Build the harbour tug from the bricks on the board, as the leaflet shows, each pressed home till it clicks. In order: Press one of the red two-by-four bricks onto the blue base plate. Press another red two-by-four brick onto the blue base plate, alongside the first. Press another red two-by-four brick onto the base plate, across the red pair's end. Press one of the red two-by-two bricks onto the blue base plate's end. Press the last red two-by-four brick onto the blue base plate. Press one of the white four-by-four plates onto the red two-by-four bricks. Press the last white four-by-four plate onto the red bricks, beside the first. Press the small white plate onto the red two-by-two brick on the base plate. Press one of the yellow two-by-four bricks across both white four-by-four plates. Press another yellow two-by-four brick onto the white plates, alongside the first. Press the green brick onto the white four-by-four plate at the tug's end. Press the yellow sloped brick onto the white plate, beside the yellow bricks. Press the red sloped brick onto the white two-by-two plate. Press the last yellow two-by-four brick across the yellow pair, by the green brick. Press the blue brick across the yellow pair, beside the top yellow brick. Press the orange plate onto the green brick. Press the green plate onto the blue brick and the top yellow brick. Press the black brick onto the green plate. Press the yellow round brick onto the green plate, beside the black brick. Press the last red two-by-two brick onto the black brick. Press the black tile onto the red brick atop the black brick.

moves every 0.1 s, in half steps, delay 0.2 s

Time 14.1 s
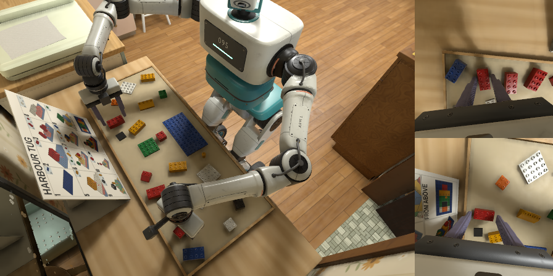C557 R410695392500600500582500557073e419619466 L486700290500600500423500564041e556640315

hold
hold
hold
hold
hold
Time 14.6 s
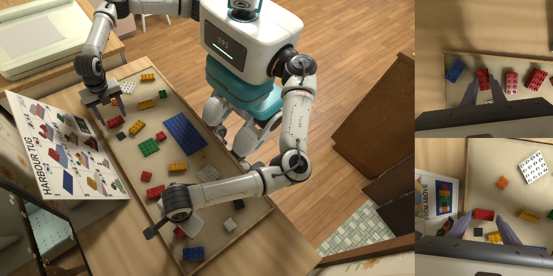C557 R410695392500600500582500557073e419619466 L486700290500600500423500564031e556640315

L500496500
L500478500
L499458502500498500500
L498454520500488500500
L494462544500476500500
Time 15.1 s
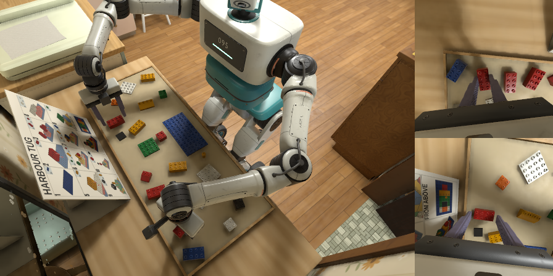C557 R410695392500600500582500557073e419619466 L486696290500600500423500563031e556639315

L493478567500468500500
L493490586502466499500
L491498593502464499500
L489498593502462499500e492506502
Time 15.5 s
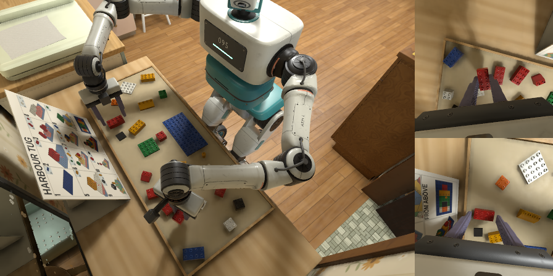C557 R410695392500600500582500557073e419619466 L484690304499600499411500545031e557638315

L487500596502462499500e488494502
L489500595502464499500
L489500593502464499500e478494504
L489502593502462499500e475490506
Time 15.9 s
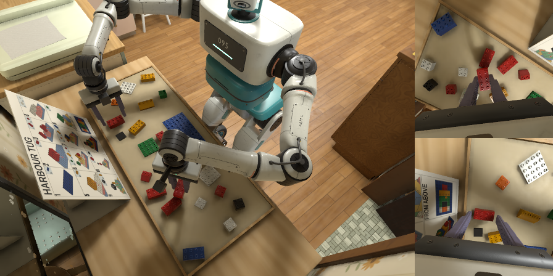C557 R410695392500600500582500557073e419619466 L482690324500600499402500518031e555638315

L489500593502462499500e471490507
L489500593502462501500e466500510
L489500593502462501500e458498515
L491500593502462499500e455486516
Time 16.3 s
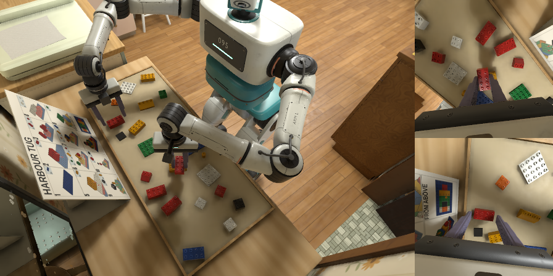C557 R410695392500600500582500557073e419619466 L479690345500600500401500490031e548637317

L491504593500462500500e451488519
L489506593500462500500
R500498500 L489506593502464499500
L491508588502466499500
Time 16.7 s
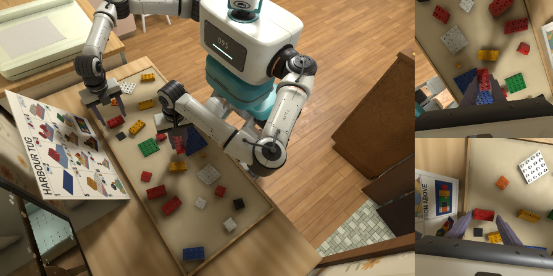C557 R410695392500600500582500557073e419619466 L477691365500600499408500462031e537635322

L492514571501470502500
L495520552501478502500
L496518526502488501500
L498514507
